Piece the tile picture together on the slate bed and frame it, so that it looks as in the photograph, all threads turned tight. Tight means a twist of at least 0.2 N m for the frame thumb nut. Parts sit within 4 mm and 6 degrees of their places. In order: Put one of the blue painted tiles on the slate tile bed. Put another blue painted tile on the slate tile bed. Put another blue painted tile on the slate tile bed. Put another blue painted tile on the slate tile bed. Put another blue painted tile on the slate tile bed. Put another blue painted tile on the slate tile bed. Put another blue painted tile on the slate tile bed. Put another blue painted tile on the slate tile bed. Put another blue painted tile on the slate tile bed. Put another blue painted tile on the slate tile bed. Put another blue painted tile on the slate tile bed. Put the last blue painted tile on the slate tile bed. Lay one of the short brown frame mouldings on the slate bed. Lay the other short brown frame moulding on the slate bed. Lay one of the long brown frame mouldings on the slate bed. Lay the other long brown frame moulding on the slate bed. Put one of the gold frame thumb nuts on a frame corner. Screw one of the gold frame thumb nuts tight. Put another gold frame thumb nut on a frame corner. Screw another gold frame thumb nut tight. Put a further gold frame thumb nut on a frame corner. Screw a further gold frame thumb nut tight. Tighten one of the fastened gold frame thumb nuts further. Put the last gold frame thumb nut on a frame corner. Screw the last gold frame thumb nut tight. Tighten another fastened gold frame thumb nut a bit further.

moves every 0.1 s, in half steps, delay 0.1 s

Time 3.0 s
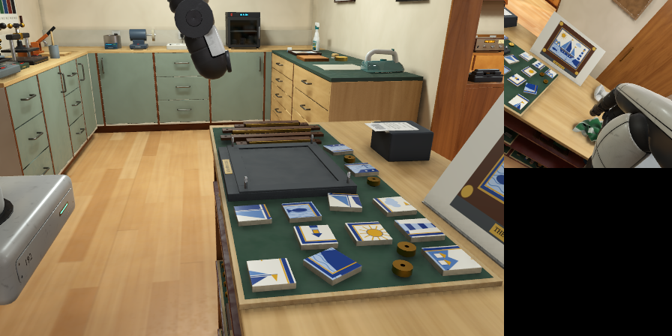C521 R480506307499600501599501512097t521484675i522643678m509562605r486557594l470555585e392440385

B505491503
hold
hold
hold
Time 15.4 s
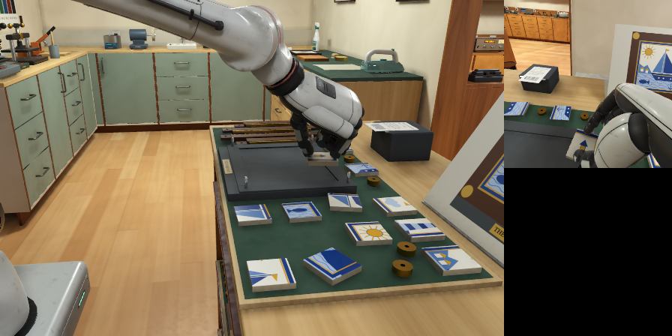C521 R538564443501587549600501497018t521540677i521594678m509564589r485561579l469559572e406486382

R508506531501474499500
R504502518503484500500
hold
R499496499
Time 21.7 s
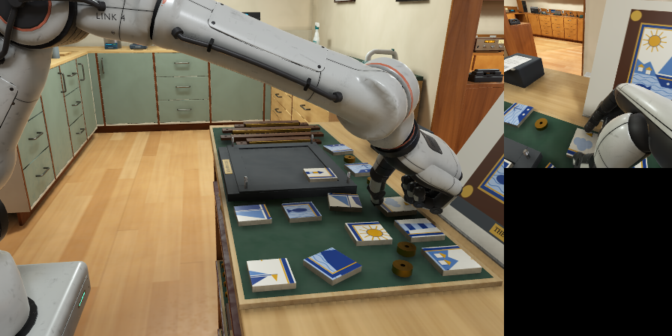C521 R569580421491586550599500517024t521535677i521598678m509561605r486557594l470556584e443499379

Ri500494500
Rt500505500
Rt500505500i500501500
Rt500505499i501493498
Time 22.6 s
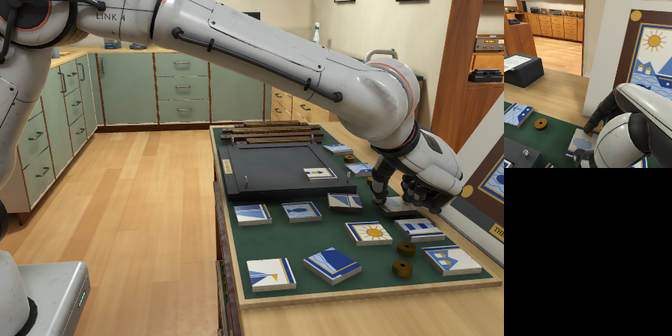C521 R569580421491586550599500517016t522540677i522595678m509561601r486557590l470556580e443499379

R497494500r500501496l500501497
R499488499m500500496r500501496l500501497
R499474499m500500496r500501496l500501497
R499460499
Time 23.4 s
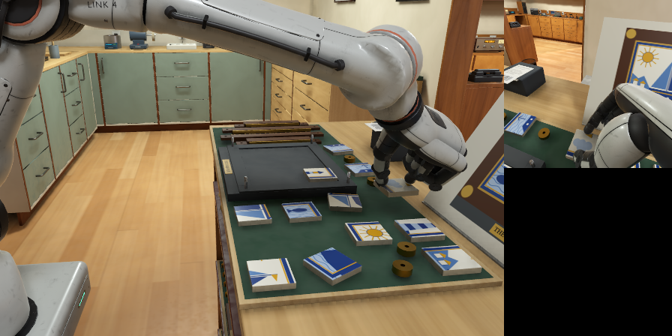C521 R569567421492586550599500517018t521539677i521594678m510562591r486559581l469559573e440497379

Rt502520495i503480494r499502499
Rt502523494i504477493
R499498499t502525493i504475492r500501499
R497494497500508500500
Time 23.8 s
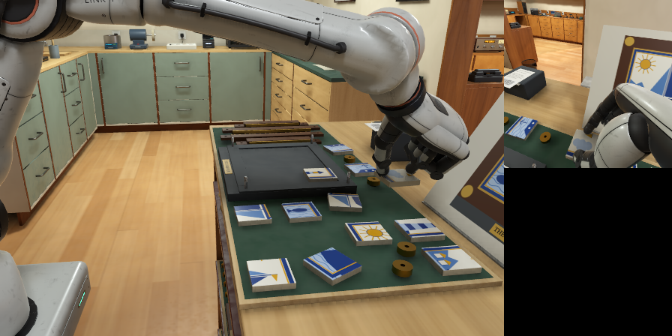C521 R568566421491586550599500517018t521539677i522593678m510564589r485561580l469559572e440497379

R494490497500522500500t502524493i503476492
R492486497500534500500t502523494i503477493
R490488498500538500500
R493490498499536499500t502522494i503478493
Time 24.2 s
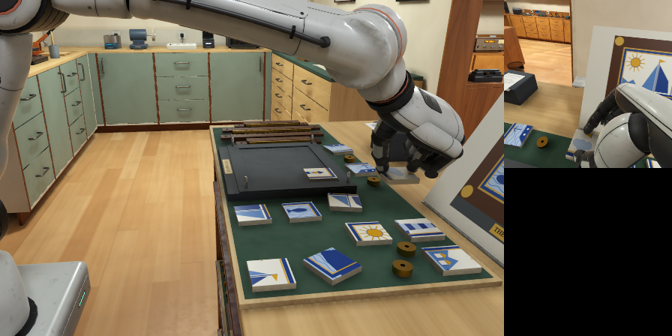C521 R568564421498586551600501502018t521539677i522593678m510564589r486561579l469559572e434494381

R494492500499532499500
R493494498497528500500t502521494i503479494
R492496500499526501500
R494496500500526500500
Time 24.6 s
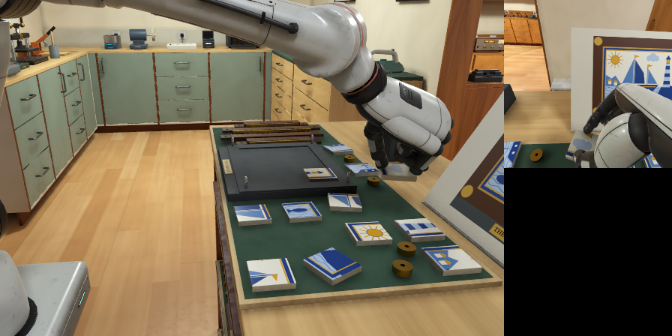C521 R568563421511586549598500478018t521539677i522593678m510564589r486561579l469559572e426490382

R494496500500524500500i502480494
R494496500497524500500t502520495
R494496500497524500500
R494496500500524500500
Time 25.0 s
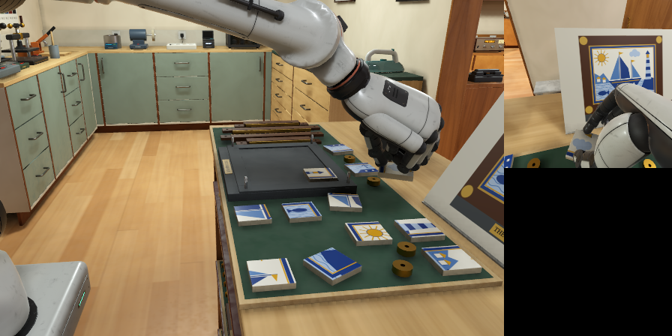C521 R567562420520586546592501460018t521539677i522593678m510564589r486561579l469559572e422489384

R494498500500524500500
R494498500499524501500
R494498500499528501500
R493498501499532501500
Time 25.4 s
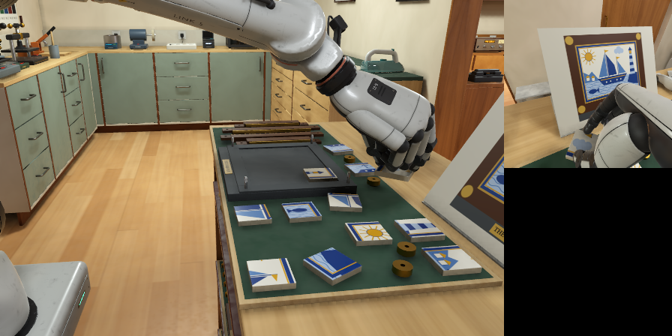C521 R567562420528586542583501444018t521539677i522593678m510564589r486561579l469559572e420489385

R493500501499536501500
R493502501500544500500
R493504501500552500500
R493508504499558501500t502519495i502481495
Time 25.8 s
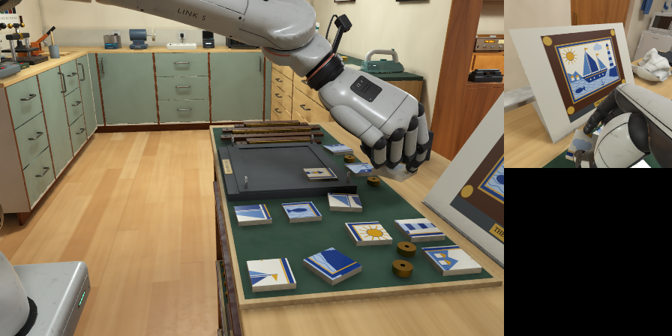C521 R566562420538586533564501423018t521539677i522593678m510564589r486561579l469559572e421489388

R493512504499560501500
R493514504499556501500
R494514503499546501500i502482494
R499512501500530503500t501517496i502483495
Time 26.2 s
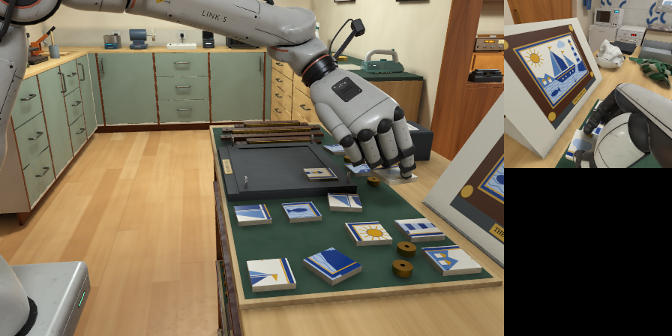C521 R566564419549586514526500404018t521539677i522593679m510564589r486561579l469559572e430494396

hold
R499500499499502501500
Rt501515496i502486496
Rt501510498i502491498
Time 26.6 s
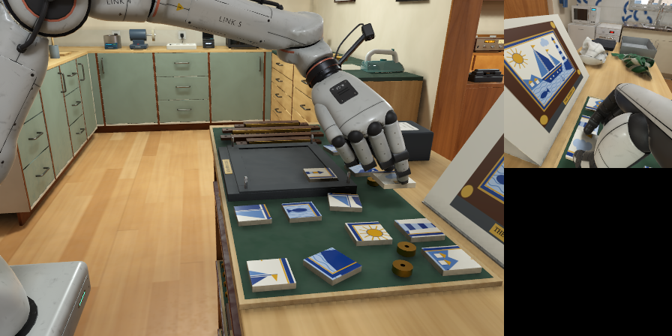C521 R566565419550587507513500401019t521538677i521593678m510564589r486561579l469559572e435497400

R499512499t500508498i501493498
R499534499t501508498i501492498
R499552499
R499552499t501509498i501491498
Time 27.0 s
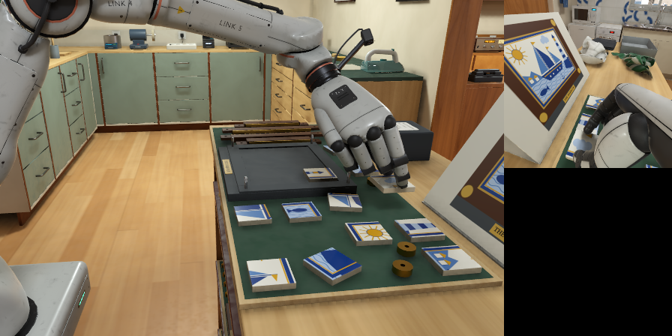C521 R566571420549587506513500401019t521539677i521593678m510564589r486561579l469559572e436497401

R497540500t501511497i502489497
R497526500t501514496i502486496
R497514497t501513497i502488497m500500501r500500501l500500501
Rt501506498i501495498m500500503r500497504l501499502
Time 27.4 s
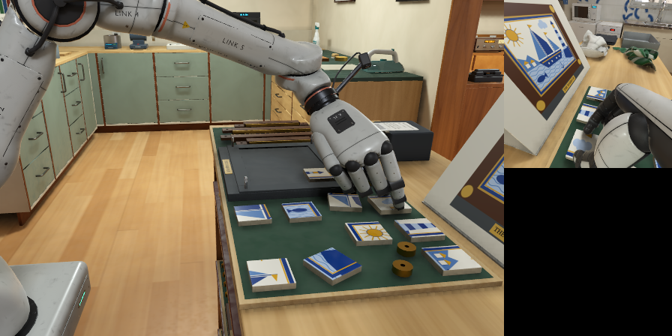C521 R566579420550587506513500401019t521538677i522593678m510564589r486561579l469559572e437498401

Rt500499500i500502500m499498509r500499507l501497507
Rt500496500i499505500m499498514r500498508l501497511
Ri499505500
Rm500500507r500500503l501499505
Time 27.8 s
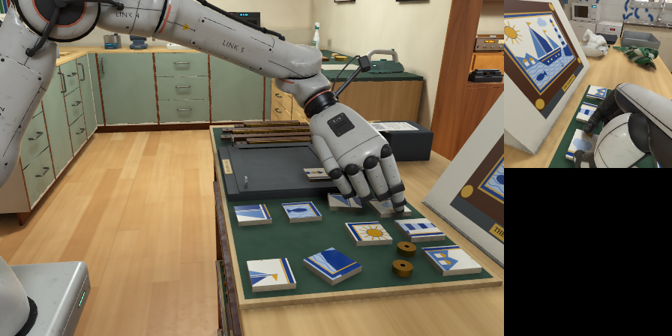C521 R566579420550587506513500401022t521536676i521597678m509561601r486558588l469556581e437498401

Rr500500503l501500502
Ri500499500r500500503
Rm500501501r500500503
Rr500499502
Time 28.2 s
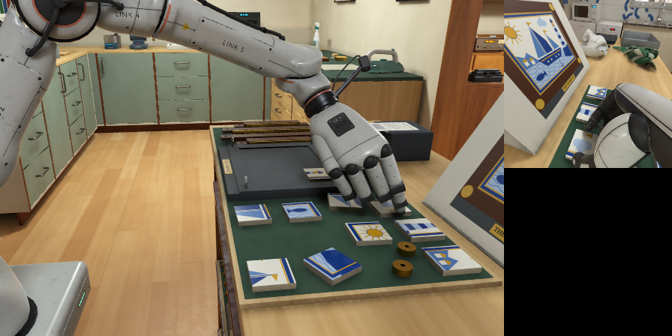C521 R566579420550587506513500401024t521535676i521599678m509561605r486558592l470556585e437498401

hold
Rr500499501
hold
hold
hold
R500498497
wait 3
R497490497
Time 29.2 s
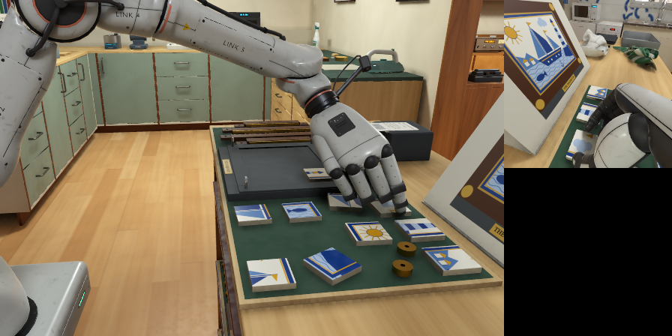C521 R566579420549587506513500401025t521534676i521599678m509562605r486557594l470556585e437498401

R497482497
R499466499
R499454499500498500500
R499456493500478500500
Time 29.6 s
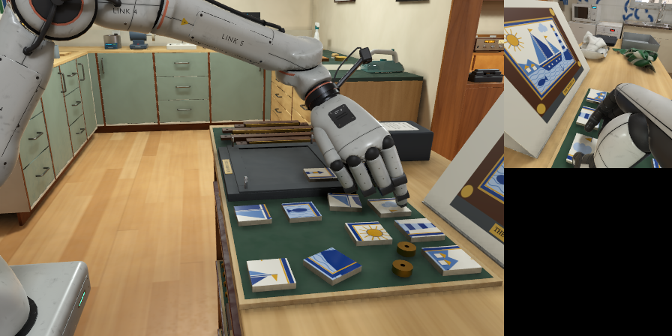C521 R566573420550587507514500401025t521534676i521599678m509562605r486557594l470556585e436497400

R502468487500458500500
R500474483501446499500
R500478483501442499500
R500482483500442500500
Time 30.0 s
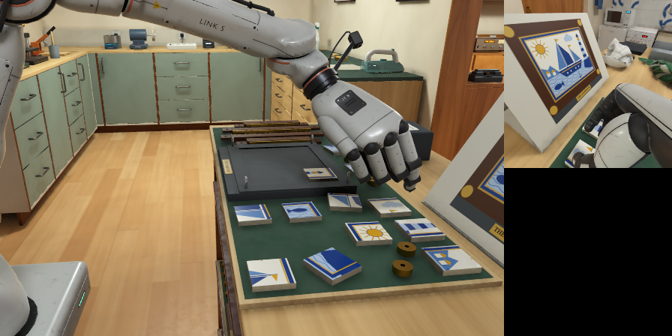C521 R566568418545587522544500410025t521534676i521599678m509562605r486557594l470556585e428492394

R502488484500446500500
R502492487501454499500
R500494489503462497500
R502494490500468497500
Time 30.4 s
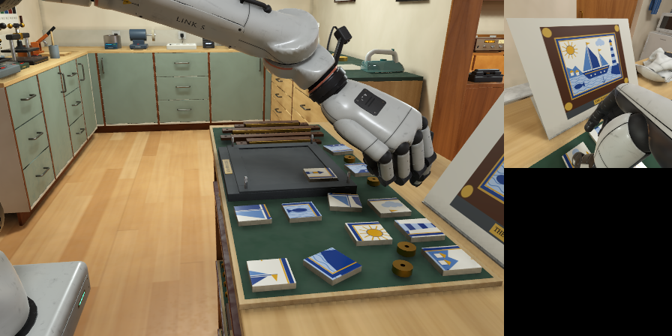C521 R566567417532587538576501435025t521534676i521599678m509562605r486557594l470556585e420489386

R502494490500472497500
R502498493501476499500
R502500493501478499500
R502500493500478500500
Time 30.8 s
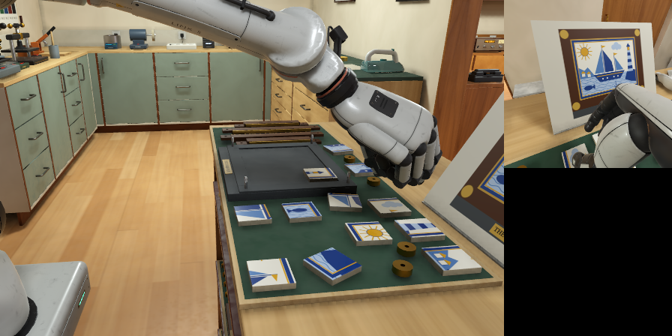C521 R567566416525587543586500449025t521534676i521599678m509562605r486557594l470556585e420489384

R502498493500478500500
R500498494501480499500
R500500494501478499500
R500500494501478499500
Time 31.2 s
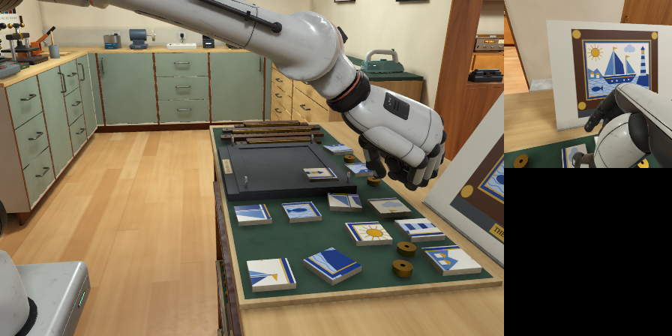C521 R567566415517587547594500466025t521534676i521599678m509562605r486557594l470556585e423489382

R502502493500476500500
R502502493500474500500
R502504493501472501500
R502506493503470500500
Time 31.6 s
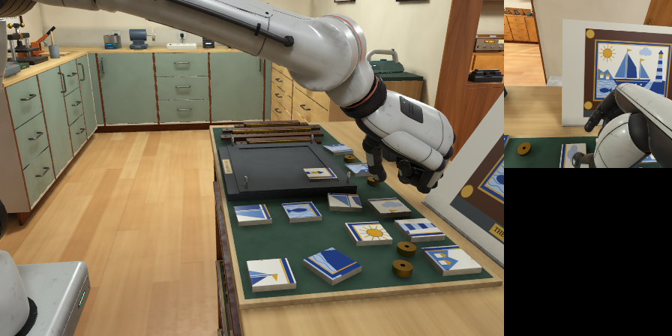C521 R567567414507587549599500485025t521534676i521599678m509562605r486557594l470556585e428491380

R503508494501466499500
R503508494501464499500
R503508494501468499500
R500506494501480499500
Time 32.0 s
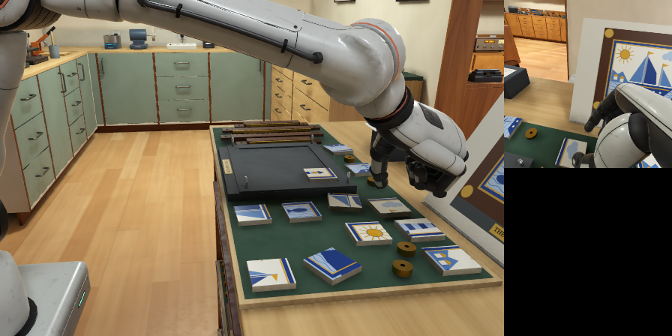C521 R567569413497587549600500507025t521534676i521599678m509562605r486557594l470556585e434494379

hold
R497498500501500501500
R497498500
hold
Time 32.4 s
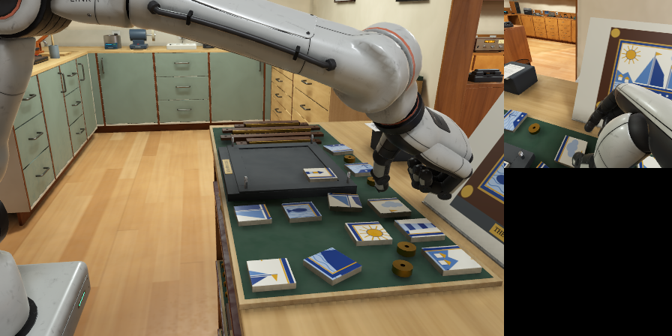C521 R567569413494586550599500513025t521534676i521599678m509562605r486557594l470556585e438496377

hold
hold
hold
R497500500
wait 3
R497514511500498500500
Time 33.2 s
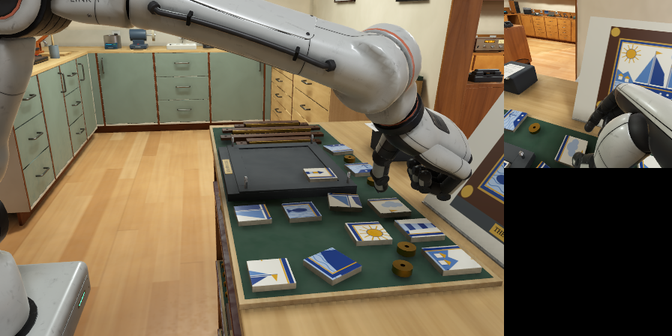C521 R567570413493586550599500513025t521534676i521599678m509562605r486557594l470556585e438496377

R495532524500496500500
R494542528500496500500
R492538524500498500500
R494526517
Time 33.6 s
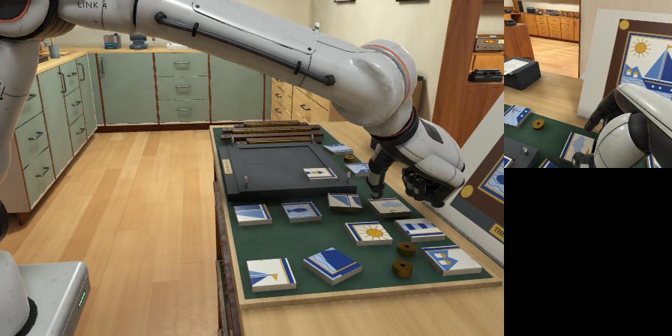C521 R566576417492587550599500515025t521534676i521599678m509562605r486557594l470556585e439496378

R496516510
R497506503
hold
Ri500499500
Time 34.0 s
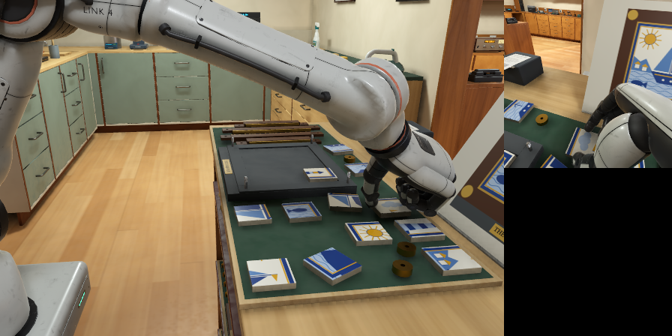C521 R566580420492587549599500515025t521534676i522599678m509562605r486557594l470556585e440497379

Rt500502500i500497500
Rt500505500i500495500
Ri500495500
Rt500504500i500495500
Rt500504500i500499500
Rt500504500
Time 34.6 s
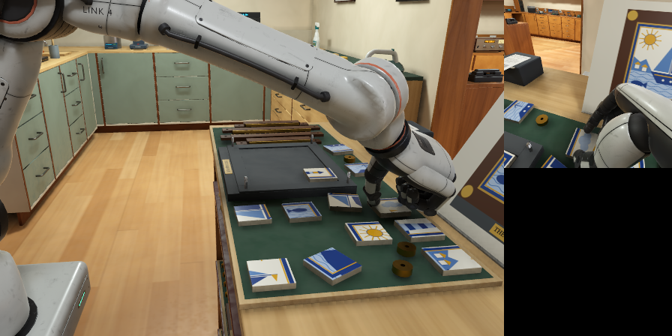C521 R566580420492587549599500515019t522539677i522595678m509562605r486557594l470556585e440497379

Rt500504499i500493498
Rt501513496i502482495m500500496r500501497l500500497
Rt502523493i504473492r500500496l501500496
Rt502527492i504470491m500500495r500500496
Rt502528491i504470490m500500495r500500496l501501496
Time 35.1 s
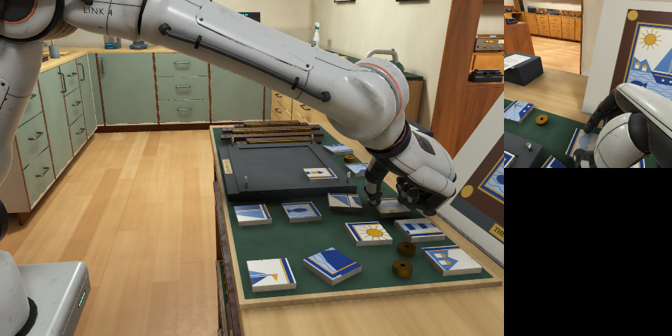C521 R566580420492587549599500515017t522540677i522595678m509562602r486557591l470556582e440497379

R497498500t502527491i504471490r500500496
R497496500t502525492i504474491m500500496r500501496l501501497
R497492500t501523493i503475492m500500496r500501496l500501497
R499482499t501517496i502482495m500500496r500501496l500501497
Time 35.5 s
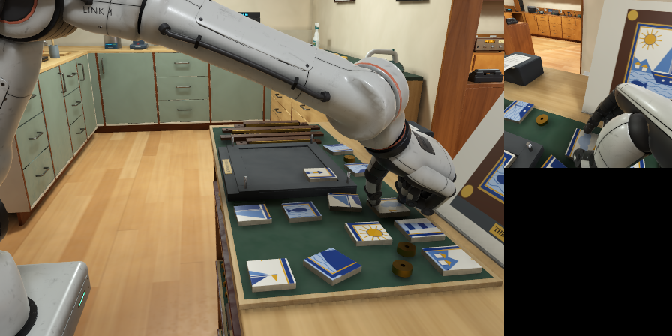C521 R566580420492587549599500515017t522539677i522594678m509562596r486558586l470557577e440497379

R499466499t500510497i501489497m500500496r499501496l500501497
R499452499m500500496r499501496l500501497
R499442499t500510498m500501496r499501497
R497440500t501513497i502487497r500502498l500501498
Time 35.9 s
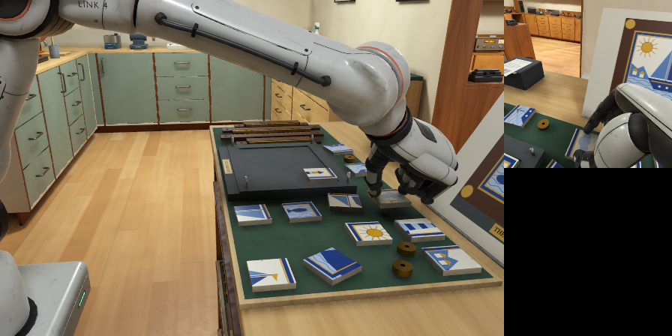C521 R566572420492587549599500515018t522539676i522593678m509562591r486559581l469559573e437495379

R497458500t501518495i502482495m500501499l500501499
Rt502521494i503479494r500502499
Rt502524493i503477493
Rt502526493i504475492
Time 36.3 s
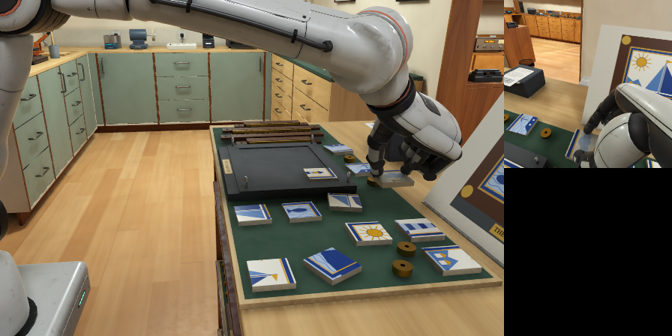C521 R566566420492587549599500515018t521539677i522593678m509563589r486560579l469560572e436495379

R499496501t502527492i504474491
R488492511501512499500
R480488522500524500500t502525492i503475492
R474486531500530500500
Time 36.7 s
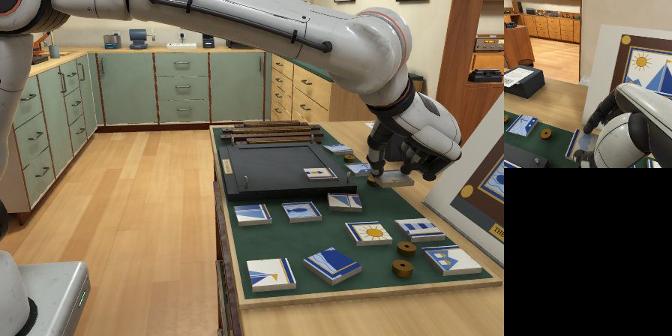C521 R565565421494586550599500512018t521539677i522593678m509564589r486561579l469560572e435494380

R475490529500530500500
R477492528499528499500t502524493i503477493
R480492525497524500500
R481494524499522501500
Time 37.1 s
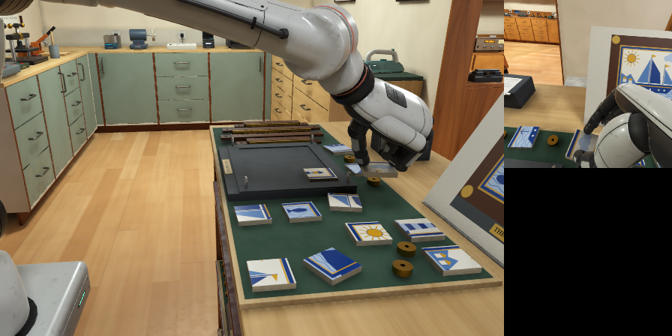C521 R561564427505586550599500490018t521539677i521593678m509564589r486561579l469560572e424490383

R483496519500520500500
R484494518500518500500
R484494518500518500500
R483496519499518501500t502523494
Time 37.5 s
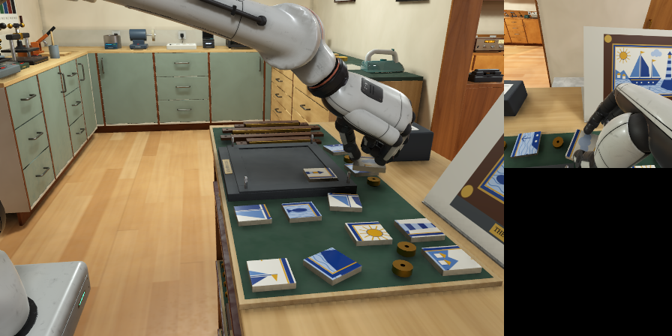C521 R558563431513586549597500474018t521539677i521593678m509564589r486561579l469560572e418488384

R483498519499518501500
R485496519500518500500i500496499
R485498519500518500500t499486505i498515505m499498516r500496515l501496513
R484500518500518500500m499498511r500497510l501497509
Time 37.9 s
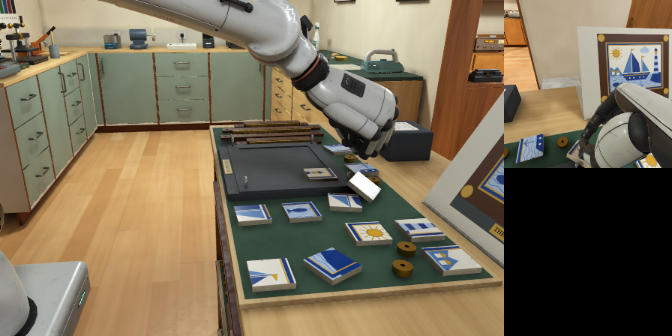C521 R555562436520587546592500461000t523557672i524575673m509563589r486561579l469560572e414487385

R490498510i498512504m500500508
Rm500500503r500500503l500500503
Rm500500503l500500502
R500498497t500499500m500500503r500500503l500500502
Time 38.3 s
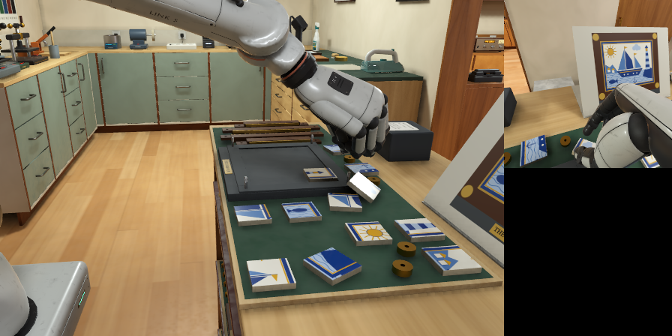C521 R554562438524587544589500454011t522544677i522590678m509561601r486558590l469556582e413487386

R506494489505502509500t500494500i500505500m500501503r500500502l501499501
R515488481511502520500t500491500i500508500
R523490472515502530500
R529496467519502537500i499504500
